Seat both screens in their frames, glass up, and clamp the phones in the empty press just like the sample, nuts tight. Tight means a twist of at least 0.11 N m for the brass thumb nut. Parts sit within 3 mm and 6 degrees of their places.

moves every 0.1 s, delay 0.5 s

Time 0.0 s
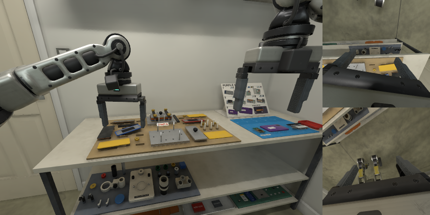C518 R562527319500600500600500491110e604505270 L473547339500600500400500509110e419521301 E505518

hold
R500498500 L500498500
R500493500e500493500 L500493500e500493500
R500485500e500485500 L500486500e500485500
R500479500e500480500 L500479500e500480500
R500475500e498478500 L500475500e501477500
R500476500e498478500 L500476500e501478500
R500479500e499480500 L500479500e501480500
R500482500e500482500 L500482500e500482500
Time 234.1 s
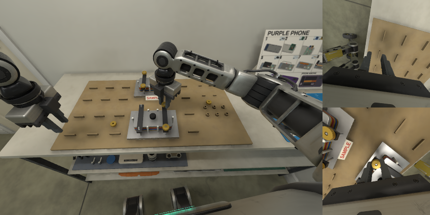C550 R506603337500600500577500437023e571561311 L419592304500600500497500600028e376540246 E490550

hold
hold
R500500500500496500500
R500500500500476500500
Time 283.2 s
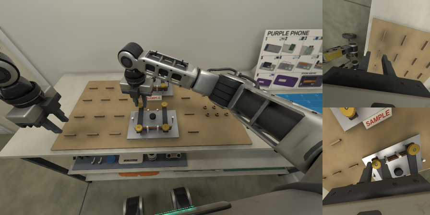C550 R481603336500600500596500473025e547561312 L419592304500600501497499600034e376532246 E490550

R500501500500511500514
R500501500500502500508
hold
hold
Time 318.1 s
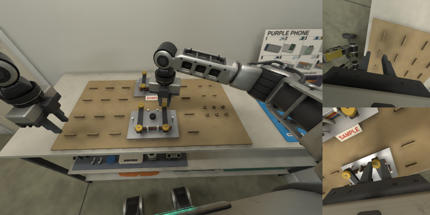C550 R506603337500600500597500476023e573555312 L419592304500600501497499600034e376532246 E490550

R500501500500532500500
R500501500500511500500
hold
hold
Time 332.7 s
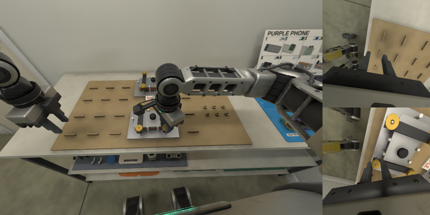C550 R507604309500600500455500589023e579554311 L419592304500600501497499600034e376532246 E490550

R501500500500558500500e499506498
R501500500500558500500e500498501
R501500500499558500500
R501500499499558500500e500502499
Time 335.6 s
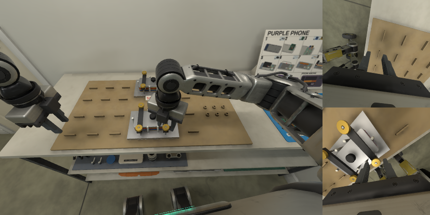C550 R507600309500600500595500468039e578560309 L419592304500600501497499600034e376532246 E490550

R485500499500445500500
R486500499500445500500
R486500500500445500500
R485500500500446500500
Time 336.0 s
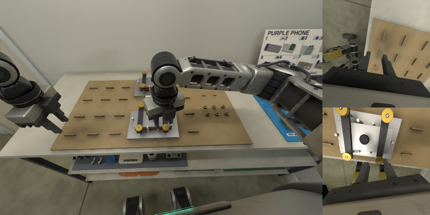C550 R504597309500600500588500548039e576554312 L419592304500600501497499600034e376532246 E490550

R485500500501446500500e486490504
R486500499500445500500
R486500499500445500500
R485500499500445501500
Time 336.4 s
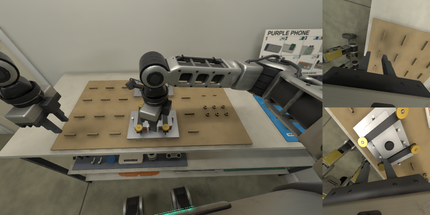C550 R497597309500600499522501597039e569551314 L419592304500600501497499600034e376532246 E490550

R486500500500445500500
R486500500500445500500
R487501499500446501500
R490502499500446501500
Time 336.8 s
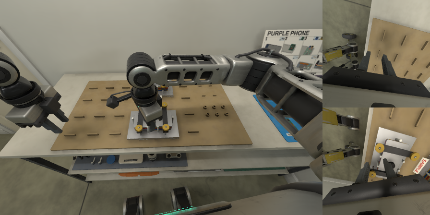C550 R491597308501600500443501582039e563548316 L419592304500600501497499600034e376532246 E490550

R493504500500445500500e494493501
R496507500500445500500
R499510500500446500500
R500511500500449501500
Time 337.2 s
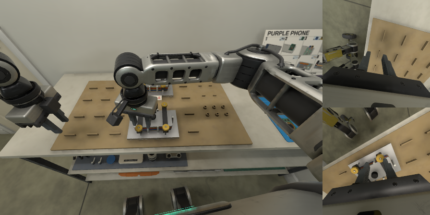C550 R484597308500600500401500512039e557546316 L419592304500600501497499600034e376532246 E490550

R500510500500458501500
R500507500500471500500
R500504500500483500500
R500501500
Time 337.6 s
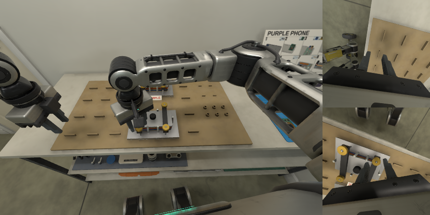C550 R482599308501600499418500443039e553544317 L419592304500600501497499600034e376532246 E490550

R500500500500499500479
hold
hold
hold
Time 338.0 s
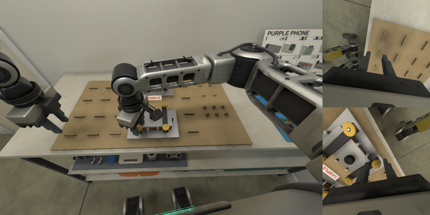C550 R482603308500600500470500404039e553545317 L419592304500600501497499600034e376532246 E490550

hold
R500500500500500500493
hold
hold
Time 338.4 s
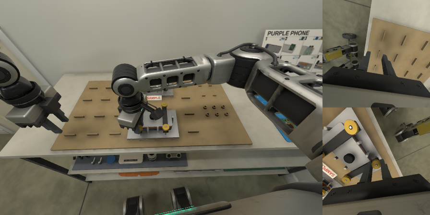C550 R482604308500600500473500404023e553545317 L419592304500600501497499600034e376532246 E490550

R500500500500524500500
R500500500500548500500
R500500500500556500500e501502500
R500500500500556500500
R500500500500556500500
R500500500500556500500
R500500500500556500500
R501500500500556500500
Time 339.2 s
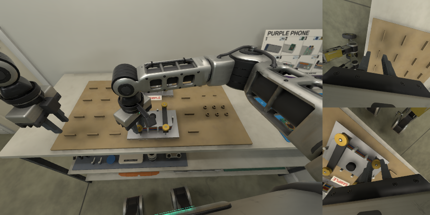C550 R482604308500600500441500419023e553546316 L419592304500600501497499600034e376532246 E490550

R501500500500556500500
R501500500500557500500
R501500500500557500500
R501500500500556500500
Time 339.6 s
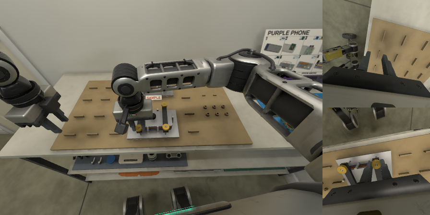C550 R482603308500600500400500502023e554548316 L419592304500600501497499600034e376532246 E490550

R501500500500556500500
R501500500500556500500e500508497
R501500500500556500500
R501500500500556500500
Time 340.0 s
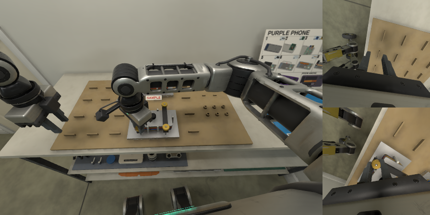C550 R482603308500600500436500577023e554552315 L419592304500600501497499600034e376532246 E490550

R501500500500557500500
R501500500499557500500e500506498
R501500500499556500500e501497501
R501500499500556500500
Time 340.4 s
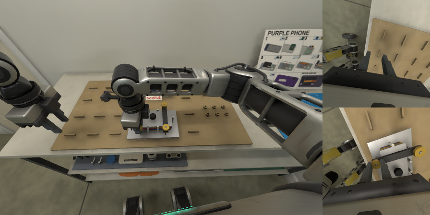C550 R482604308500600500516500599023e553556314 L419592304500600501497499600034e376532246 E490550

R501500500500557500500e500500500
R501500500500558500490e501498501
R501500501500557500490e500501500
R501500500500553500490e500497501
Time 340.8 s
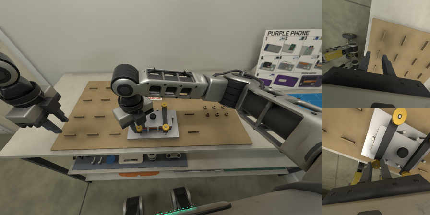C550 R482604308500600500585500552023e553560312 L419592304500600501497499600034e376532246 E490550

R501501500500533500490
R501501500500512500490
hold
hold
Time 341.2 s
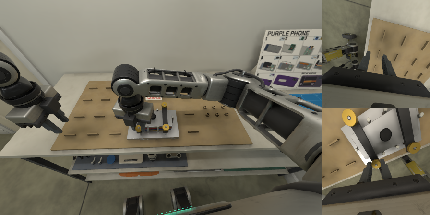C550 R482604308500600500595500470024e553560313 L419592304500600501497499600034e376532246 E490550

hold
hold
R501500500500500499515
R501500500500500499508
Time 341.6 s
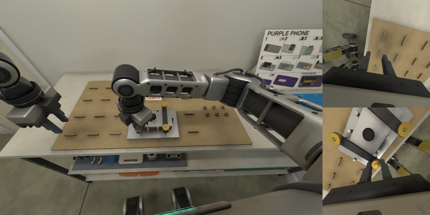C550 R482604308500600500576500435025e553559313 L419592304500600501497499600034e376532246 E490550

R499500500
hold
R500499500500496500506
R500497500500489500500
R500493500500478500500
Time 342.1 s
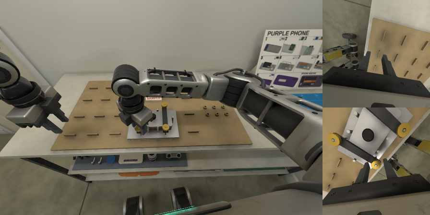C550 R482604308500600500576500435038e553559313 L419592304500600501497499600034e376532246 E490550

R500489500500464500500
R501487502500453500500e502482506
R503488503499448500500
R507491508499447500500
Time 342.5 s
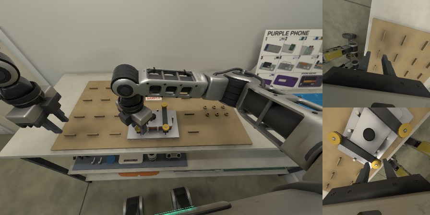C550 R482604308500600500579500439039e553559313 L419592304500600501497499600034e376532246 E490550

R511496513500446500500
R514499517500446500500
R515500518500446500500
R515500519500446500500
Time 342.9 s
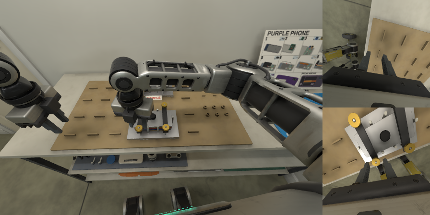C550 R482600308500600500599500483039e553554314 L419592304500600501497499600034e376532246 E490550

R515500518500446500500e515490501
R515500518500446500500e516491500
R515500519500445500500e513491500
R515500518500445500500
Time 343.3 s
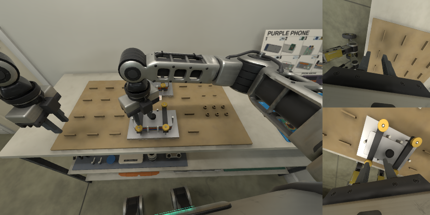C550 R487597315500600500573500569039e558549316 L419592304500600501497499600034e376532246 E490550

R516500518500446500500
R515500518501446500500
R515500518501446500500
R514500517500446500500
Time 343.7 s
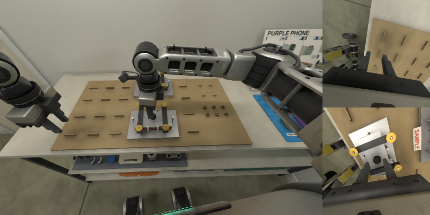C550 R494597323500600500499500600039e565546316 L419592304500600501497499600034e376532246 E490550

R513502516500446500500
R510505511500445500500e506496499
R505507506500445500500e502496500
R501509502501447500500
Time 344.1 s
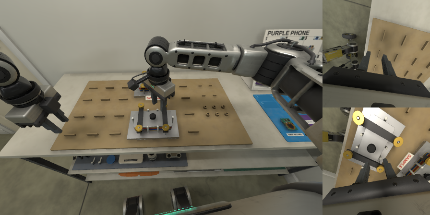C550 R501597331500600500425500567039e571543316 L419592304500600501497499600034e376532246 E490550

R500511500501450500500
R500511500500458500500
R500507500500471500500
R500504500500484500500
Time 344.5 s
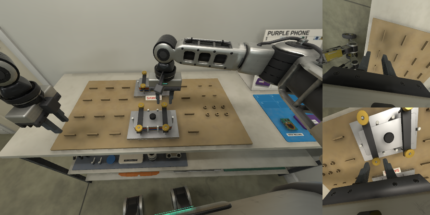C550 R506599337500600499401500490039e574542315 L419592304500600501497499600034e376532246 E490550

hold
R500501500500499500479
hold
hold
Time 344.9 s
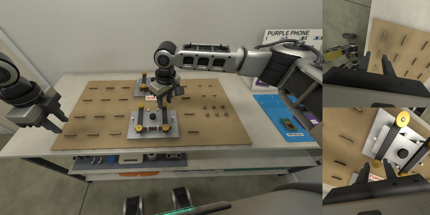C550 R506603337500600500429500429039e574543315 L419592304500600501497499600034e376532246 E490550

hold
hold
R500500500500501500493
hold
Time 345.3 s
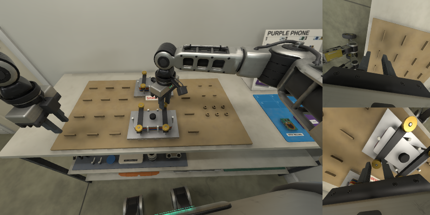C550 R506604337500600500437500423024e574543315 L419592304500600501497499600034e376532246 E490550

R500500500500500500500
hold
R500500500500513500500
R500500500500535500500e500500500
R500500500500551500500
R500500500500556500500
R500500500500556500500
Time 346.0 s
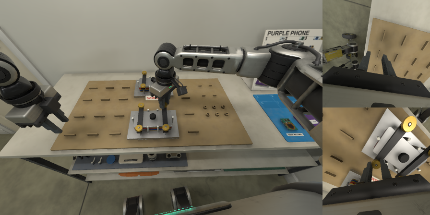C550 R506604337500600500436500423023e574543315 L419592304500600501497499600034e376532246 E490550

R500500500500556500500e499502500
R500500500500556500500
R500500500500556500500
R501500500500556500500
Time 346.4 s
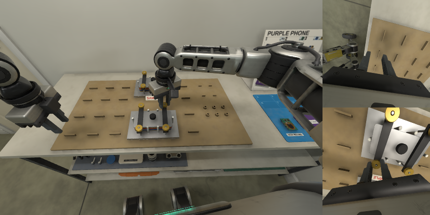C550 R506604337500600500409500459023e574544315 L419592304500600501497499600034e376532246 E490550

R501500500500556500500e499502500
R501500500500557500500
R501500500500557500500
R501500500500556500500
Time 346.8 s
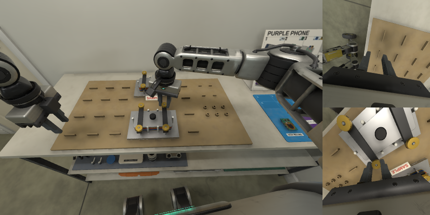C550 R506604337500600500409500542023e574545314 L419592304500600501497499600034e376532246 E490550

R501500500500556500500
R501500500500557500500e501503499
R501500500500557500500
R501500500500556500500
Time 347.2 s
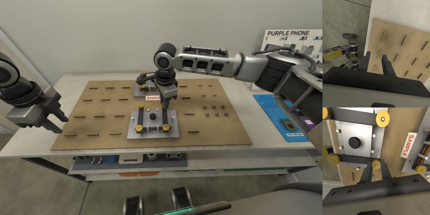C550 R506604337500600500473500596023e574547314 L419592304500600501497499600034e376532246 E490550

R501500500500557500500
R500500500500558500490
R500500500500557500490e499504499
R500500500500557500490
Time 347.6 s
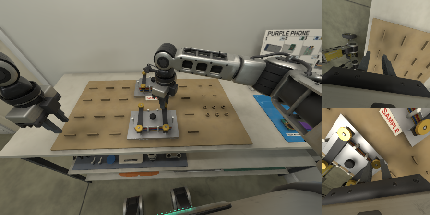C550 R506604337500600500555500583023e574550314 L419592304500600501497499600034e376532246 E490550

R500501500500557500500
R500501500500557500490
R500501500500557500490e500506498
R500500500500544500490
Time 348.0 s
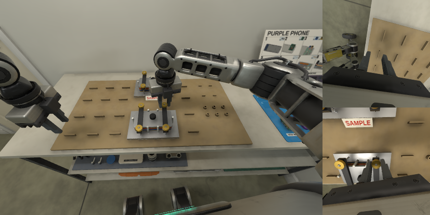C550 R506604337500600500599500513025e574553313 L419592304500600501497499600034e376532246 E490550

R500500500500522500490
R500500500500506500490
hold
hold
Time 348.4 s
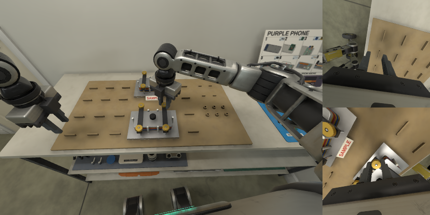C550 R506604337500600500575500434024e573556312 L419593304500600501497499600034e376532246 E490550

hold
hold
R500500500500501500514
R500500500500501500508
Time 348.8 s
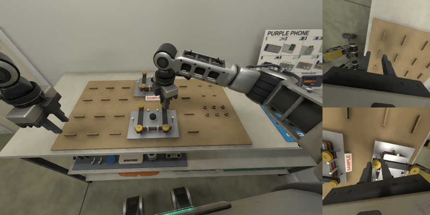C550 R506604337500600500543500410025e573557312 L419592304500600501497499600034e376532246 E490550

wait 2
R500498500500496500506
R500495500500489500500
R499489500500477500500
R497484500500464500500
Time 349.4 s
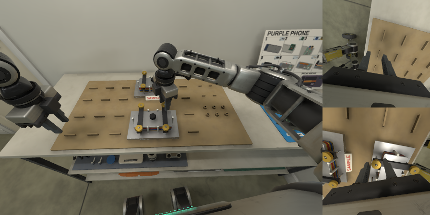C550 R506604337500600500543500410035e573557312 L419592304500600501497499600034e376532246 E490550

R490485499500454500500
R481492499500449500500
R474497499500447500500e478491506
R472499499500446500500e475490506
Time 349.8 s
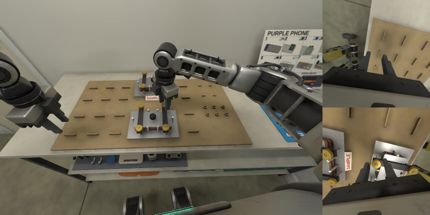C550 R506603337500600500549500413039e573556312 L419592304500600501497499600034e376532246 E490550

R472500499500446500500e474490505
R471500499500446500500
R473501499500447500500
R476503499500447500500
